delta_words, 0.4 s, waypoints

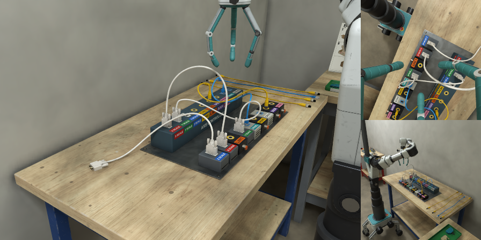R 144 221 889, 3 100 -1, -77 3 63, 80, tips 0 -46 200, 40 23 199, -40 23 199. Base. Camera 532, 0 41 91, 100 0 0

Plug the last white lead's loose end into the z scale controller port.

R left 27 away 5 tipnear 2 cw 6 tipright 2 close 16t500510500i492495500m508495500 B500499500
